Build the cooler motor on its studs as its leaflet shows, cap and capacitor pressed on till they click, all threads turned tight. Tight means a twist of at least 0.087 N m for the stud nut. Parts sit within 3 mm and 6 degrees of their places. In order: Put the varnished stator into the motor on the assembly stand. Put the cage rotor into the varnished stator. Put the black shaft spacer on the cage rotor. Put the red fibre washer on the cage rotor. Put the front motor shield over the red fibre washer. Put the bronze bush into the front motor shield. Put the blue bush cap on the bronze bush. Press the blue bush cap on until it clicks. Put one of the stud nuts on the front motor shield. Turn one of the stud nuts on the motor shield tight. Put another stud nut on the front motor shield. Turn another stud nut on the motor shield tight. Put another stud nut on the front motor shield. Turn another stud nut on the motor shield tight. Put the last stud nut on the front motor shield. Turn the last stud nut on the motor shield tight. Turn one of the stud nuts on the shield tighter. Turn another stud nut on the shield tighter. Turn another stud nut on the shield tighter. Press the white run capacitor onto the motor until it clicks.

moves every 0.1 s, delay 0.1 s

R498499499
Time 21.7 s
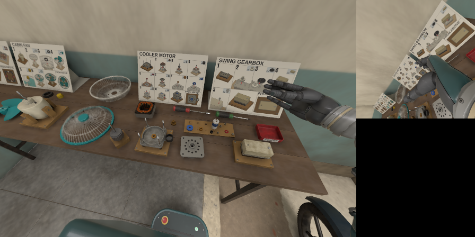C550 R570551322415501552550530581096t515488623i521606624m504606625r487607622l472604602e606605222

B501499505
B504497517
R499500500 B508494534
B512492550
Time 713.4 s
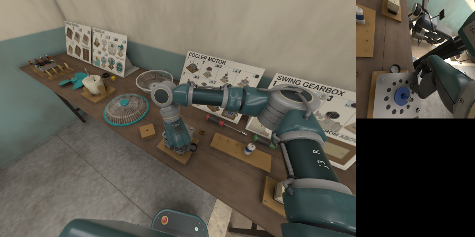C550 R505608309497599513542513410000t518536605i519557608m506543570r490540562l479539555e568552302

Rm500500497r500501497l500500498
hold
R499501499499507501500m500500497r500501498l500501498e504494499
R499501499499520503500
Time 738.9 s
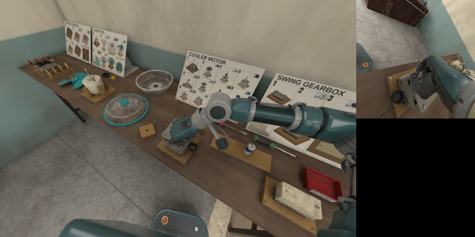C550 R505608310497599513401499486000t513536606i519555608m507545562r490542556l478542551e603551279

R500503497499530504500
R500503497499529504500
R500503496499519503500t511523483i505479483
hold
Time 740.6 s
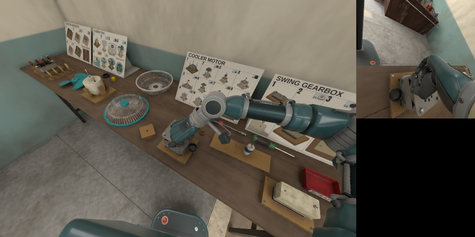C550 R505610309497599513408502460008t515531606i518563608m507544567r490541559l478541554e600553282

Ri500499500r500499505l500500503
Rt501500500m500500503r500500502l500501503
Rm500500502r500500501l500500502
hold
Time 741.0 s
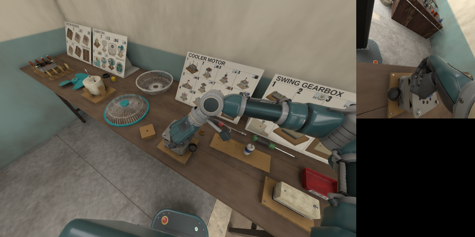C550 R505610309497599513410503456007t517531606i518563608m507544573r490540566l478540558e599553283

R499500500
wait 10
R499500499500498500500
R500500499500496500500i500499500
hold
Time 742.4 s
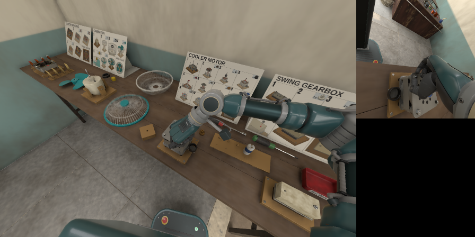C550 R505610310497599513411503454007t517531606i518563608m507544574r490540566l478539560e599553283

hold
R499500499500500499500
hold
hold
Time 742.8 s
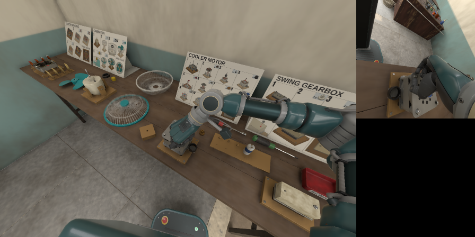C550 R505610310497599513412504453007t517531606i518562608m507544574r490540566l478539560e599553283

Rt500503500i500497500
Rt500505500i500495500
hold
Rt500503500i500495500
Rt500501500i500501500
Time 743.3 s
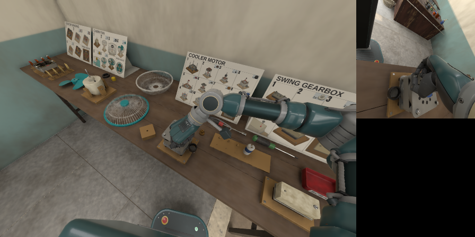C550 R505610310497599513412504453000t517535607i518558608m507544574r490540566l478539560e599553284

R499501499t501506495i502492495m500500499r500500499l501500499
Rt503516490i504484489m500500497r500500497l501500497
Rt503521485i505478484
Rm500500497r500500497l501500497
Rt503523484i505477483m500500497r500500497l501501498
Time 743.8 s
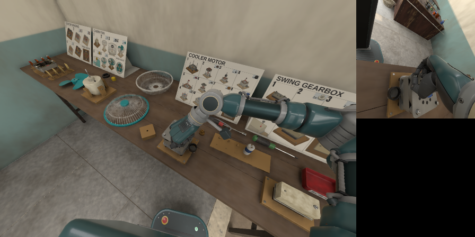C550 R505610309497599513412504453000t517536606i519557607m507544572r490540563l479539557e599553284

Rm500500497l501501498
Rm500500497r500500497l500500498
hold
R499501499500502500500m500500497r500501497l500500498
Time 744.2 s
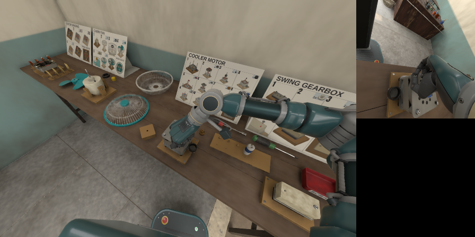C550 R505610310497599513412504453000t518536606i519557608m507544568r490540560l479540554e599553284

R499501499500513502500e509495492
R499501498499523503500m500500497l500501498
R499501498499518502500
Rt505523483m500501498r499501499l500501499
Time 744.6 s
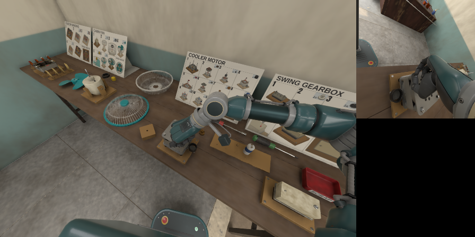C550 R505609309497599513405501469000t516536606i519557608m507544565r490541558l479540552e601551281

R499501499500502500500
hold
Rr500501499l500501499
R499501499500502500500
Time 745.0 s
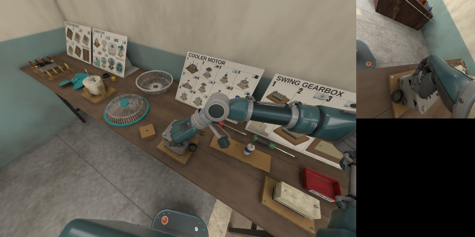C550 R505609309497599513403500475000t516537606i519557608m507545563r490542557l478541551e602551280

R499501499500514501500
R499501499499524502500
R499501499499519502500
hold
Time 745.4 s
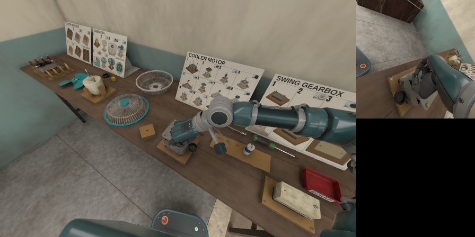C550 R505609309497599513400498496000t514536606i519557608m507545563r490542556l478542551e604549278

R499501500
hold
R499501500500503500500
R499501500500514501500
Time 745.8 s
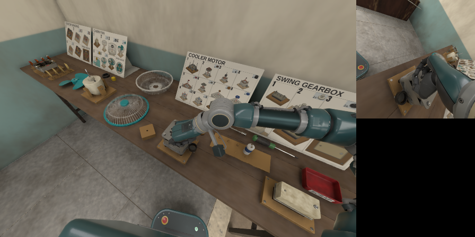C550 R505609309497599513400497499000t514536606i519557608m507545563r490542556l478542551e605549277

R500501500500524502500
R500501500500519502500t509524483r500501500
hold
hold
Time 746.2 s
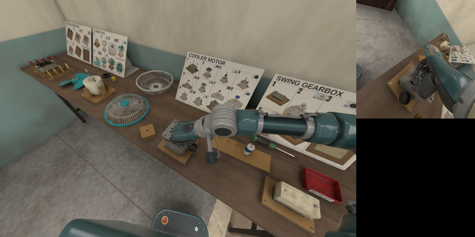C550 R505609309498599513403495523000t512536606i519557608m507545563r490543556l478542551e606548276

R499501501500501500500
Re500497500
hold
hold
